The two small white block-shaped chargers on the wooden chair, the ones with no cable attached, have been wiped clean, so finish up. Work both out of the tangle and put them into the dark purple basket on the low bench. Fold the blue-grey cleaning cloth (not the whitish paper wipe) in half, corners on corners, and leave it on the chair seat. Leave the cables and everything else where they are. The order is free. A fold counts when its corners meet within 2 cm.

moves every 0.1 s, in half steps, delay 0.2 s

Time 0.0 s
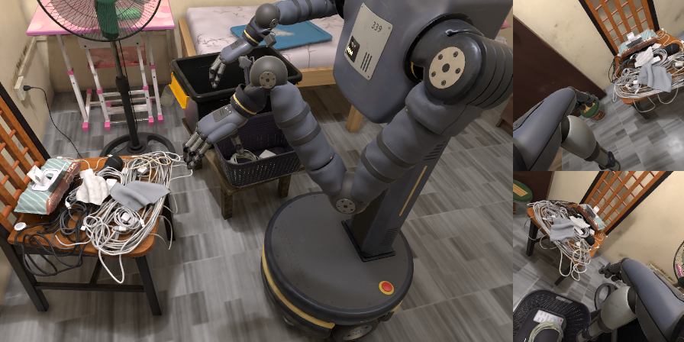C544 R489648503500600500404500473096t515488623i521606624m504606625r487607622l472604602e577598558 L485635400500600500596500527096t515512623i521394624m504394625r487393622l472396602e560643382

hold
Rm500498500
Ri498500500m500481499r500489501l500498501
Ri496500500m500456485r500458494l502476507
Ri495500500m502445462r502437467l506446496
Rm502459456r503450448l507439468
Ri498500500m502483469l505462455
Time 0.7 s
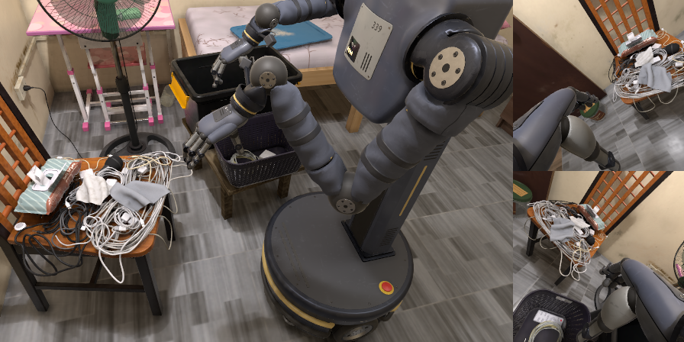C544 R489648503500600500404500473086t515488623i518605624m504572617r487576620l473589608e577598558 L485635400500600500596500527096t515512623i521394624m504394625r487393622l472396602e560643382

Rl501489465
Rm500499494l500500486
Rt500501500i500499500m500500496r500500495l500501494
R487496495498504499500t500509501i500491501 L502500488e500500483
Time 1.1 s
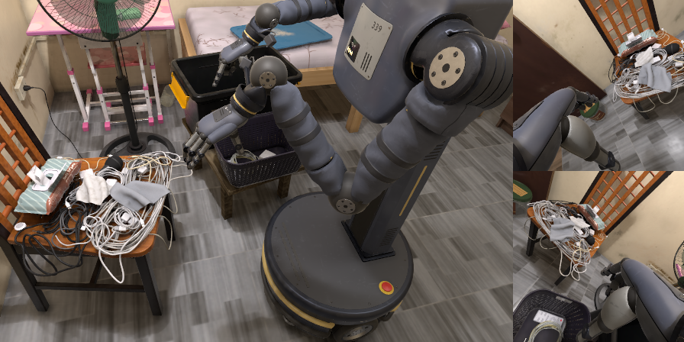C544 R489648503500600500404500473072t515488623i515605624m506544578r490540571l478538564e577598558 L485635400500600500596500527096t515512623i521394624m504394625r487393622l472396602e560643382

R468492488497510501500t500513501i500489501 L504502472e499502459
R444488478495518502500t500515501i500485501 L507502449e506504446
R423484471490526503500t500513500i500486500 L510502429e513504439
R410480465490530505500t500513500i500487500 L514504420e517498412
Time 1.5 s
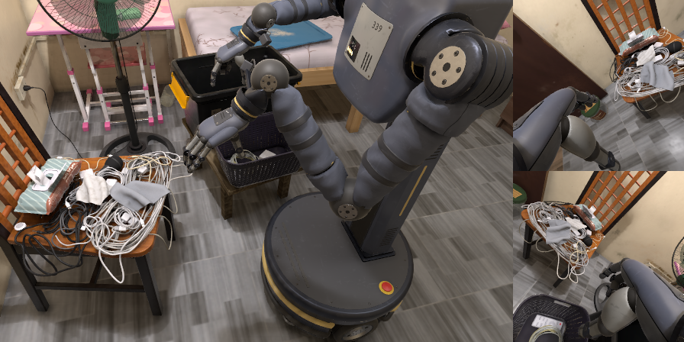C544 R484647501499600498403499478056t515498624i516595625m506544575r490540566l478539560e573600558 L486636396500600500596500527096t515512623i521394624m504394625r487393622l472396602e560643378

R407478464490532505500t500503500i500498500 L516506414e519488385
R405476463488532504500t500513499i500489499m500500498r500501498l500500499e395538466 L514504413e524480383
R405476463488532504500t500503500i500496500m500500499r500501500e404552450 L514502420e529482413
R406478461490530505500t500503500i500495500 L511502438e528490449
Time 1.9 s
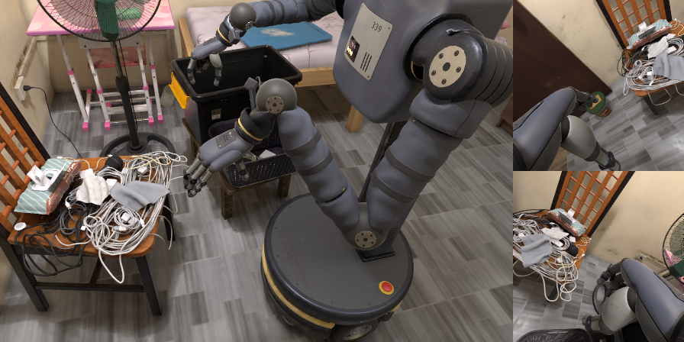C544 R465643494496600491400496500038t515510624i516583625m506544575r490540566l478539560e551605557 L489637379500600500596500527096t515512623i521394624m504394625r487393622l472396602e563643359

R405478463490530505500t500504500i500494500 L508502458
R405476463490532505500t501518497i502481497m500500498r500500498l501501498 L504502474
R407476462490532505500t500505500i500496500m500500501r500499500l501500500
R408478460489530506500t500496501i499507501
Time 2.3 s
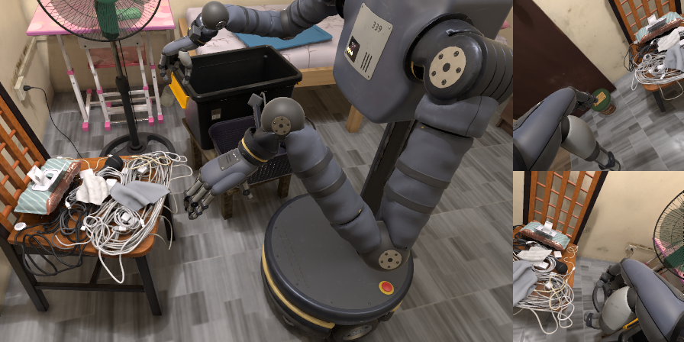C544 R444639486491598484403495524026t515518624i516573625m506544573r490541566l478539559e530616544 L491637367500600500596500527096t515512623i521394624m504394625r487393622l472396602e569640346

R407478462489532506500r500500501
R407478464488532504500l500500501
R407478464488532504500
R407480462490532505500i500501500
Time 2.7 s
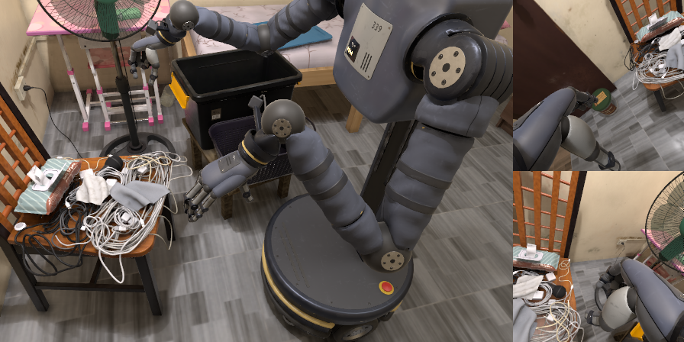C544 R424634478484596479412495547026t515518625i515575626m506544574r490540566l479539559e513622525 L491637366500600500596500527096t515512623i521394624m504394625r487393622l472396602e570640345

R407480462490532505500
R407478464489532506500
R407480464489532506500e441450419
R409482465490530505500
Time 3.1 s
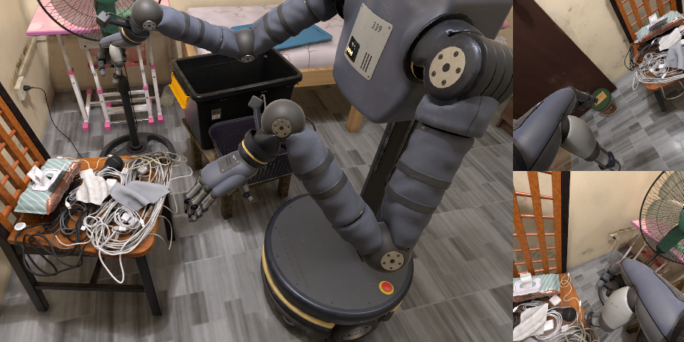C544 R403629469477594476425498566028t515517625i515577626m506544574r490540566l479539560e498619506 L491637366500600500596500527096t515512623i521394624m504394625r487393622l472396602e570640345

R414482467492530505500
R429484473492526503500
R450488481494518504500
R471496491497510503500
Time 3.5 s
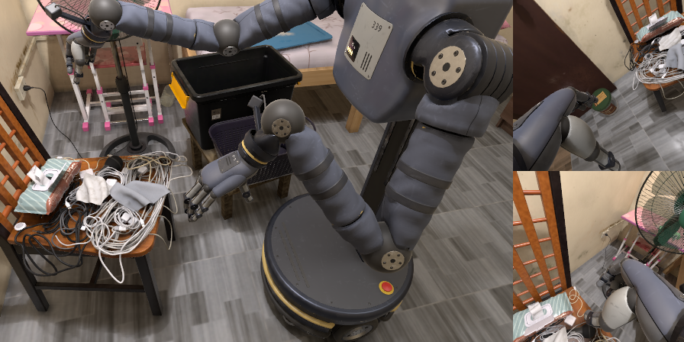C544 R384625461469592475442502581028t515517625i515577626m506544574r490540566l479539560e486606487 L491637366500600500596500527096t515512623i521394624m504394625r487393622l472396602e570640345

R487502499
hold
hold
hold
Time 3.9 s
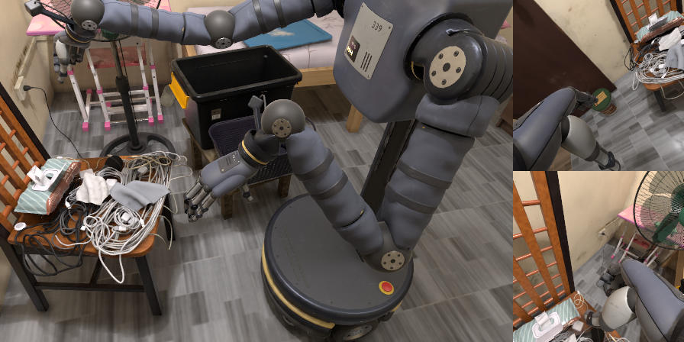C544 R378624460466591476447503585028t515517625i515577626m506544574r490540566l479539560e482597479 L491637366500600500596500527096t515512623i521394624m504394625r487393622l472396602e570640345

R502502501 L500502500
R502508501e499510502 L500508500e500510500
R500518500e499520502 L502518501e498520499
R500528500e500528500 L500526500e498528499
R500534500e500534500 L500534500e500534500
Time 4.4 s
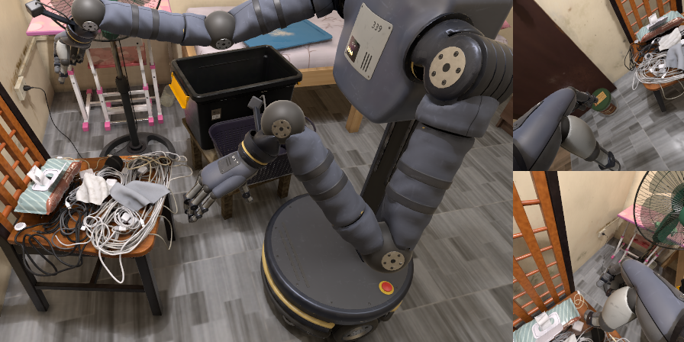C544 R378625460466591476447503585028t515517625i515577626m506544574r490540566l479539560e482598480 L491638366500600500596500527096t515512623i521394624m504394625r487393622l472396602e570640345

R500542500e500540500 L500542500e502540501
R500548500e500544500 L500548500e506544500
R500550500e500544500 L500550500e506542500
R500544500e500542500 L501544498e504542500
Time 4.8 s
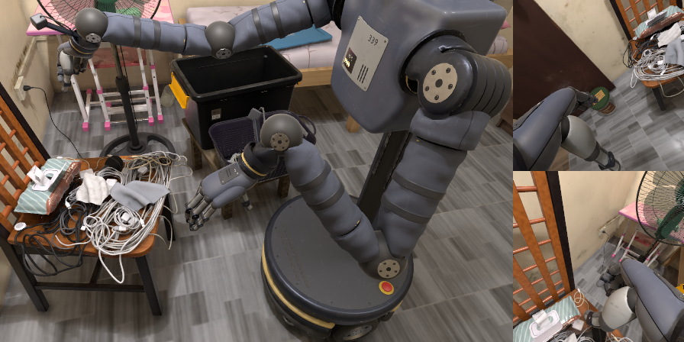C544 R378632460466591476447503585028t515517625i515577626m506544574r490540566l479539560e482606480 L491645366500600500596500527096t515512623i521394624m504394625r487393622l472396602e570648345

R500542500e500542500 L501542498e503542499
R500540500e500542500 L500542500e500542500
R501542498e500542500 L501542503e500542500
R501538498e500540500 L500540500e498542499
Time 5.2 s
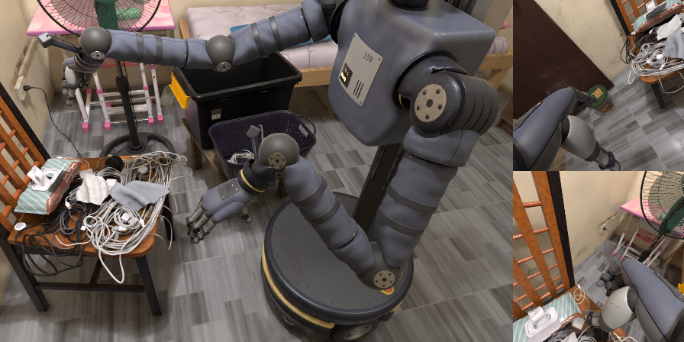C544 R378642460466591476447503585028t515517625i515577626m506544574r490540566l479539560e482615480 L491655366500600500596500527096t515512623i521394624m504394625r487393622l472396602e571657345

R500540500e500542500 L500540500e500542500
R499540502e500542500 L500540500e498542499
R500542500e500542500 L500542500e500542500
R500542500e500542500 L500544500e502542501
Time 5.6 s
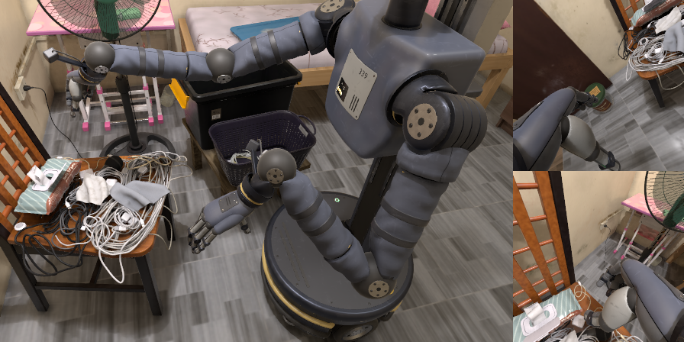C544 R378651459466591476447503585028t515517625i515577626m506544574r490540566l479539560e482624480 L491665366500600500596500527096t515512623i521394624m504394625r487393622l472396602e571666345

R500542500e500542500 L500542500e502542501
R500540500e500542500 L500538500e498540499
R500540500e500542500 L500540500e500542500
R500542500e500542500 L500542500e502542501
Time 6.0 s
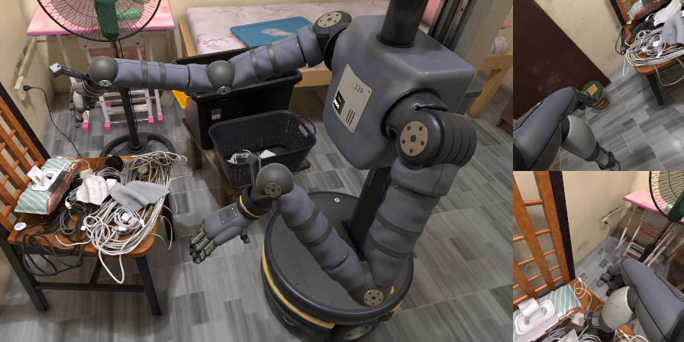C544 R378661460466591476447503585028t515517625i515577626m506544574r490540566l479539560e482633480 L491674366500600500596500527096t515512623i521394624m504394625r487393622l472396602e571675345

R500540500e500542500 L500540500e500542500
R500540500e500542500 L500540500e500542500
R500540500e500542500 L500540500e500542500
R500540500e500542500 L502540501e500542500
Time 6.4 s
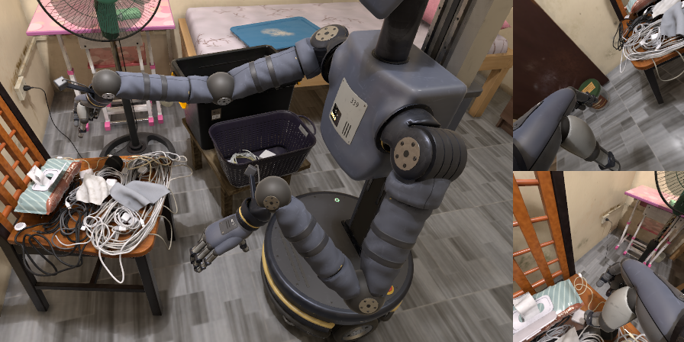C544 R378670460466591476447503585028t515517625i515577626m506544574r490540566l479539560e482642480 L491683366500600500596500527096t515512623i521394624m504394625r487393622l472396602e571684345

R502542501e500542500 L502542501e500542500
R500542500e500542500 L500542500e500542500
R500542500e500542500 L500542500e500542500
R500540500e500542500 L500540500e500542500
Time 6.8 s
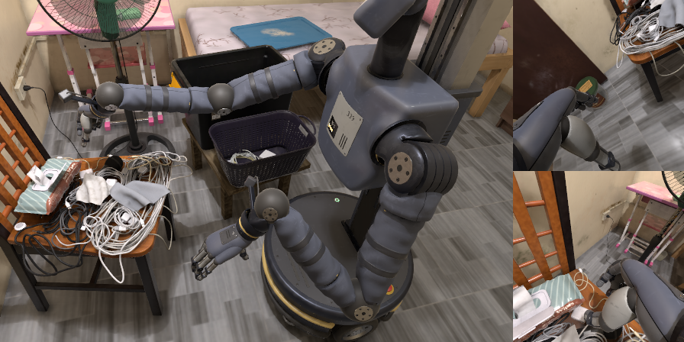C544 R378679460466591476447503585028t515517625i515577626m506544574r490540566l479539560e482651480 L491692366500600500596500527096t515512623i521394624m504394625r487393622l472396602e571693346

R500540500e500542500 L500540500e498540499
R500538500e499540502 L500536500e496540499
R501532498e497538501 L500532500e494540500
R500522500e497530501 L500524500e494532500
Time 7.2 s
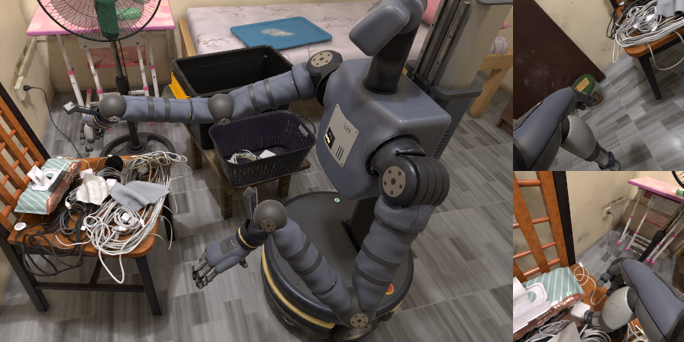C544 R378688460466591476447503585028t515517625i515577626m506544574r490540566l479539560e482660480 L491701366500600500596500527096t515512623i521394624m504394625r487393622l472396602e571702345

R500514500e500518500 L500514500e496520500
hold
hold
hold
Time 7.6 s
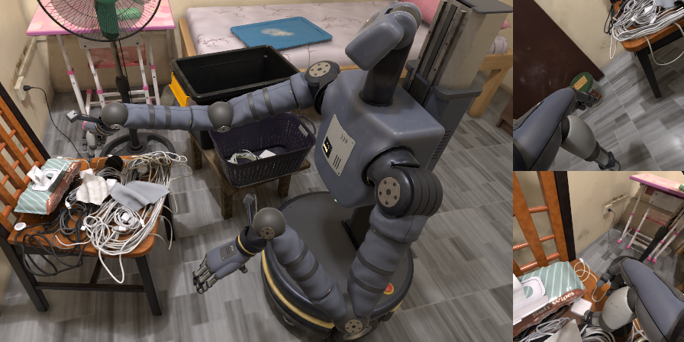C544 R378693460466591476447503585028t515517625i515577626m506544574r490540566l479539560e482667480 L491706366500600500596500527096t515512623i521394624m504394625r487393622l472396602e570709345

hold
R495522496 L500502500
R489544489497502501500
R486556486
R483556487
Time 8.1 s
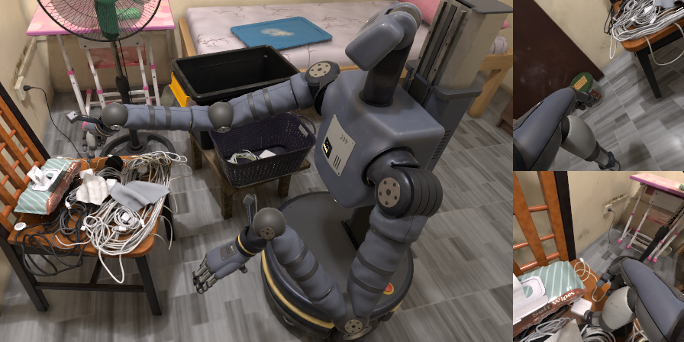C544 R378694459466591476447503585028t515517625i515577626m506544574r490540566l479539560e482667479 L491706366500600500596500527096t515512623i521394624m504394625r487393622l472396602e570709346

R487546489
R490536492
R493530495
R494524498
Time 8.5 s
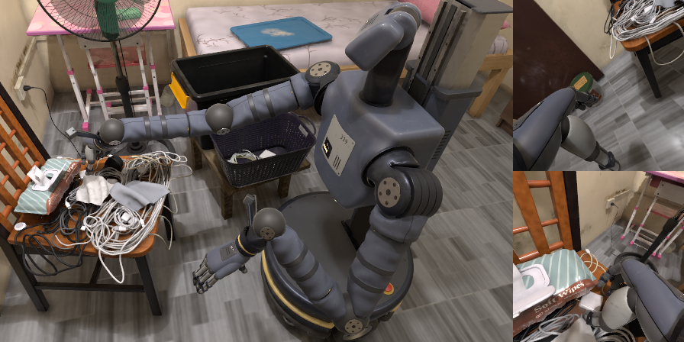C544 R374706456465590475448504585028t515517625i515577626m506544574r490540566l479539560e481664474 L491706366500600500596500527096t515512623i521394624m504394625r487393622l472396602e570709345

R496516499
hold
hold
hold
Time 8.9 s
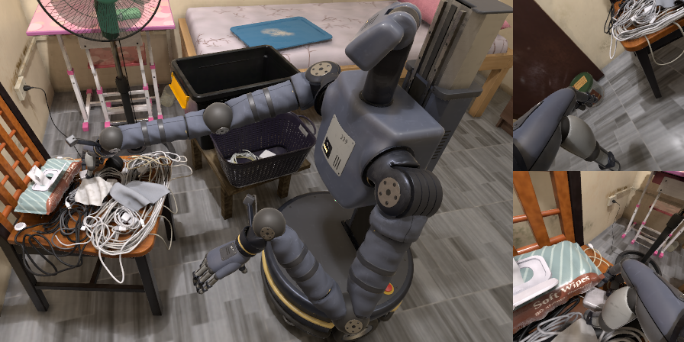C544 R373711456465590475448504585028t516517625i515577626m506544574r490540566l479539560e481661470 L491706366500600500596500527096t515512623i521394624m504394625r487393622l472396602e570709345

hold
hold
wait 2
R500502500t500509500i500491500
R500506500t500513500i500488500
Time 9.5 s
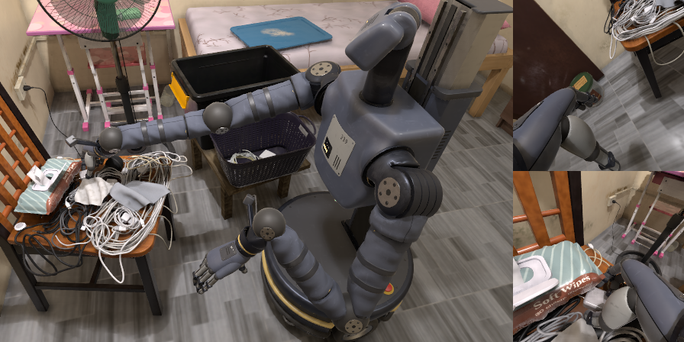C544 R373711456465590475448504585028t516517625i515577626m506544574r490540566l479539560e480661470 L491706366500600500596500527096t515512623i521394624m504394625r487393622l472396602e570709345

Rt499513500i500487500
Rt500503499i500497499
Rt500509497i501490497m500500498r500500498l500500498
Rt501515495i502484495m500500497r500500497
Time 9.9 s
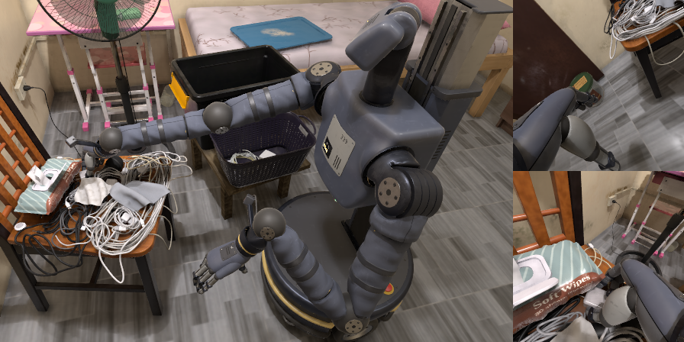C544 R373712456465590475448503585018t515524626i515571627m506544574r490540566l479539560e480660470 L491706366500600500596500527096t515512623i521394624m504394625r487393622l472396602e570709345

Rt501518495i502483495m500500497l501500497
R502500501t501519495i502482495m500500497r500500497l501501497
R502492505500492500500m500500497r500500497
R506484513500484500500m500500497r500500497l500500498
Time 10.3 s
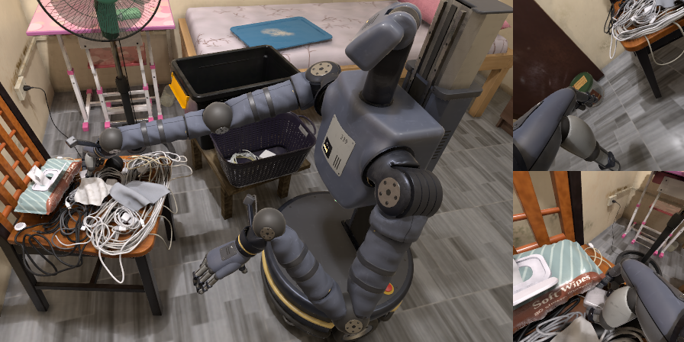C544 R373712456465590475448504585018t515524624i515569625m506544571r490540563l479539557e480660470 L491706366500600500596500527096t515512623i521394624m504394625r487393622l472396602e570709346

R509482521499478502500m500500497r500500497l500500498
R512484524499472502500
R514484525498468499500m500500497r500501497l500501498
R514478525498470499500
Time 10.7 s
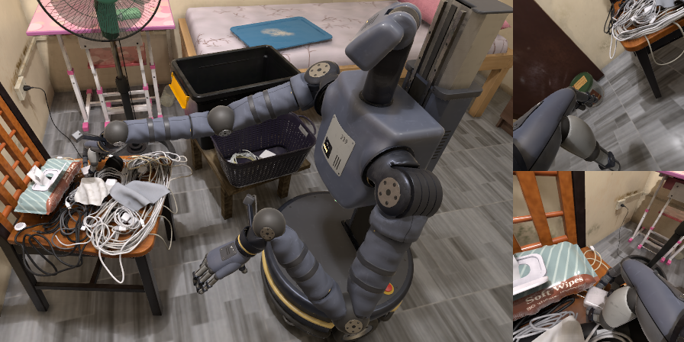C544 R375709459468590471437503578018t515524624i514569625m506544567r491540560l479540554e482668477 L491706366500600500596500527096t515512623i521394624m504394625r487393622l472396602e570709345

R516458519500480500500m500500497l500501498
R520438514500488500500r499501498
R528426511
R535430514500498500500m500501499r499501499l500501499
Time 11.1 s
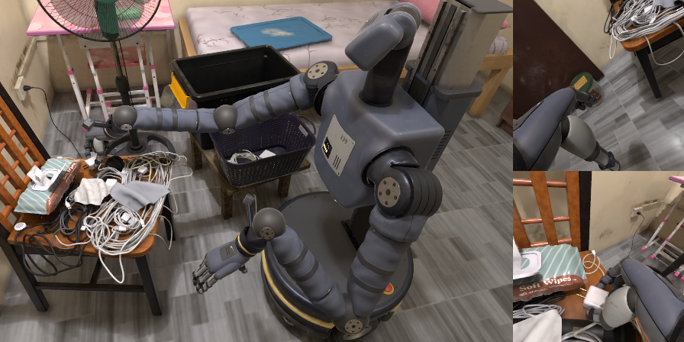C544 R378702463474590465424503565018t515524624i514569625m506544564r491541557l479541552e485675488 L491706366500600500596500527096t515512623i521394624m504394625r487393622l472396602e570709345

R532444510e504502529
R523460507
R512480502
R504492501
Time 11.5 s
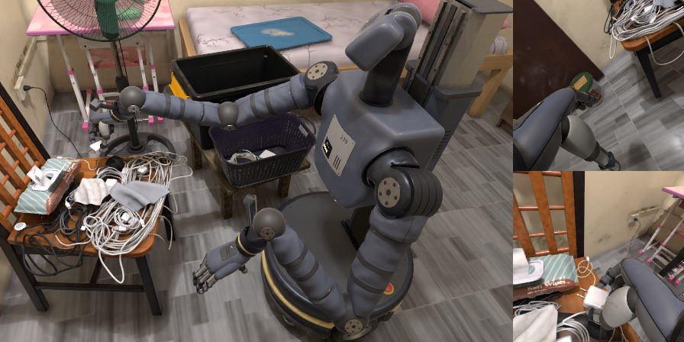C544 R385689465474590465423503564018t515524624i514569625m506545563r490542556l478542551e487676494 L491706366500600500596500527096t515512623i521394624m504394625r487393622l472396602e570709345

hold
hold
hold
R500494500e500492500 L500492500e503492499
R500482500e500480500 L500480500e503480499
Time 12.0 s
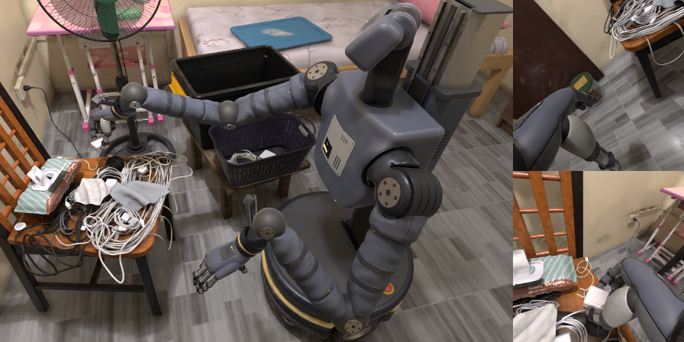C544 R386687466475590465423503564018t515524624i514569625m506545563r490542556l478542551e486675496 L491706366500600500596500527096t515512623i521394624m504394625r487393622l472396602e570709346

R500468500e500468500 L500468500e503468499
R500456500e500460500 L500458500e498460499
R500446500e498454499 L500448500e494456500
R500448500e498454499 L502448501e494456500
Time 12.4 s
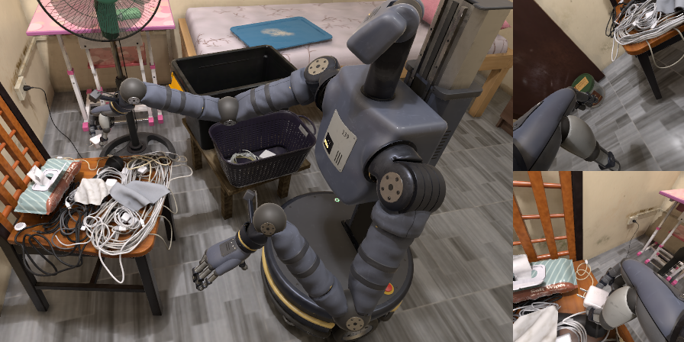C544 R386682466475590465423503564018t515524624i514569625m506545563r490542556l478542551e486672496 L491701366500600500596500527096t515512623i521394624m504394625r487393622l472396602e570705345

R500454500e500458500 L502456501e498458499
R500460500e500460500 L500460500e502460501
R500458500e500458500 L500460500e502458501
R500456500e500456500 L500456500e500458500
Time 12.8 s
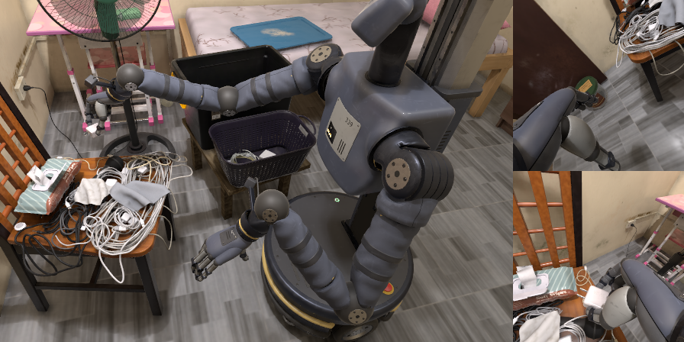C544 R386671466475590465423503564018t515524624i514569625m506545563r490542556l478542551e486662495 L491691366500600500596500527096t515512623i521394624m504394625r487393622l472396602e568696345

R500456500e500458500 L500458500e500458500
R500460500e500460500 L500460500e502460501
R500460500e500460500 L500460500e502460501
R502458501e500458500 L500458500e500458500
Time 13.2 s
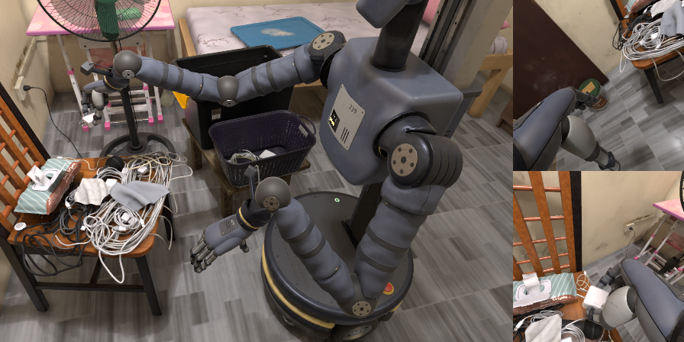C544 R386662466475590465423503564018t515524624i514569625m506545563r490542556l478542551e486652495 L491681366500600500596500527096t515512623i521394624m504394625r487393622l472396602e568687345

R502456501e500458500 L500458500e501458498
R500460500e502460501 L500462500e503458499
R500470500e504462501 L500470500e511462500
R500484500e504476501 L502482501e511474500
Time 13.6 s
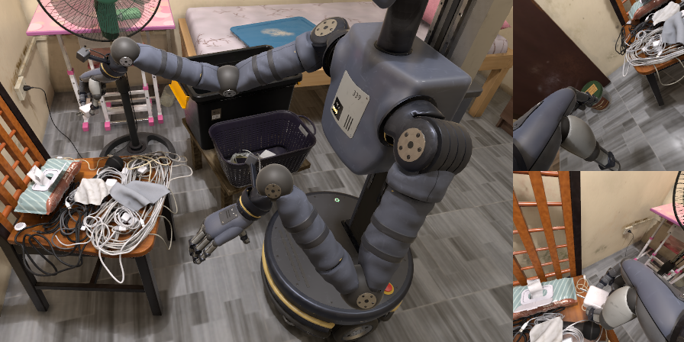C544 R386653466475590465423503564018t515524624i514569625m506545563r490542556l478542551e486644495 L491672366500600500596500527096t515512623i521394624m504394625r487393622l472396602e568678345

R500494500
hold
L499498497
hold
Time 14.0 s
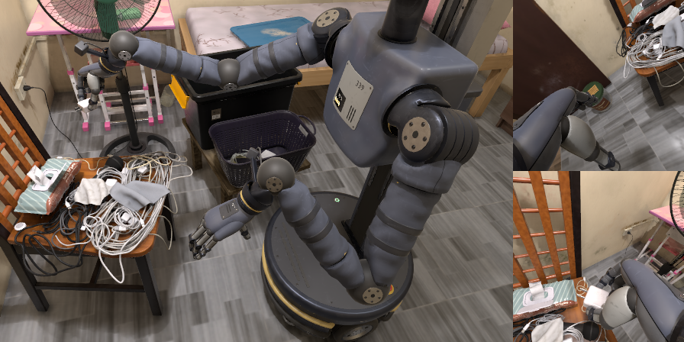C544 R386650466475590465423503564018t515524624i514569625m506545563r490542556l478542551e487638496 L491669366500600500596500527096t515512623i521394624m504394625r487393622l472396602e570672345

hold
R521506508499492497500
R543514517496482494500
R566522528493474491500
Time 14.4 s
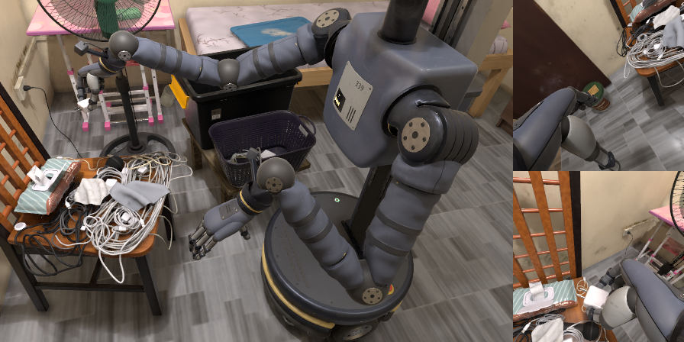C544 R386650465475590464423503563018t515524624i514569625m506545563r490542556l478542551e486638496 L491669366500600500596500527096t515512623i521394624m504394625r487393622l472396602e570672345

R581526534493470491500
R589530536492466488500
R591530537492464486500
R591530537492464486500
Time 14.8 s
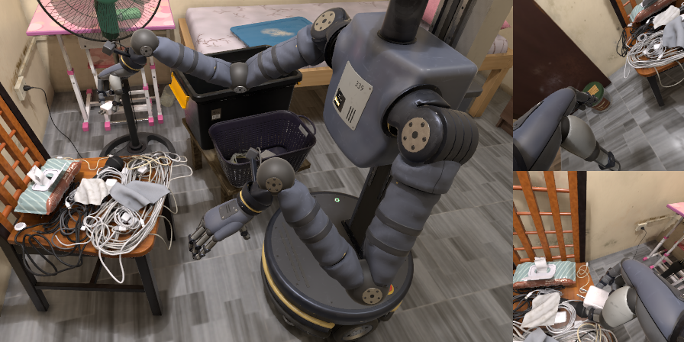C544 R402656471488590457412511547018t515524624i514569625m506545563r490542556l478542551e494646506 L491669366500600500596500527096t515512623i521394624m504394625r487393622l472396602e570672345

R591532535492464488500
R591532535490464487500
R591532535491464486500
R591532535492464486500
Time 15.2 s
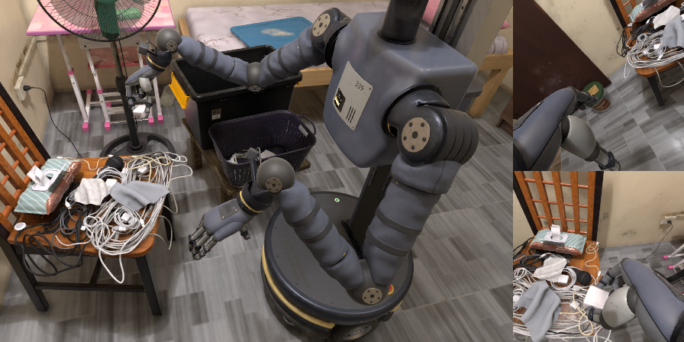C544 R422662479508587452405521522018t515524624i514569625m506545563r490542556l478542551e507653520 L491669366500600500596500527096t515512623i521394624m504394625r487393622l472396602e570672345

R593534536494464489500
R593534536493464491500
R592534533494464493500
R592536533496464494500
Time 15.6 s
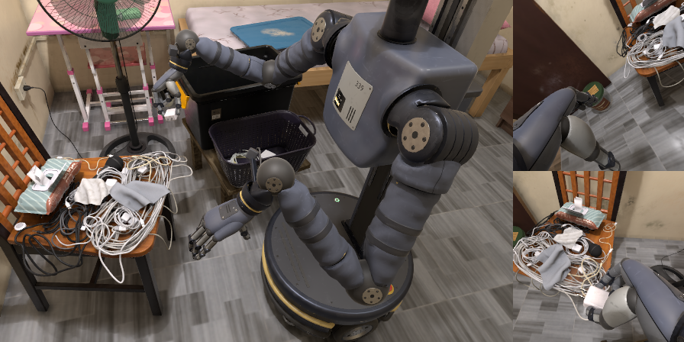C544 R443669486528583452404529495018t515524624i514569625m506545563r490542556l478542551e521655531 L491669366500600500596500527096t515512623i521394624m504394625r487393622l472396602e570672345

R592538533497466497500 L500500500
R593538532496466499500
R595540532498466499500
R595540532499466502500
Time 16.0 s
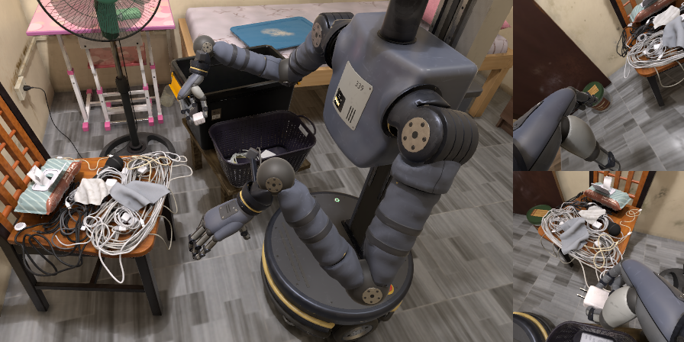C544 R463677494541581459410531471018t515524624i514569625m506545563r490542556l478542551e537656539 L491669366500600500596500527096t515512623i521394624m504394625r487393622l472396602e570672345

R594540530499466504500
R594540530499466504500
R594540530500466504500
R594540530500466504500
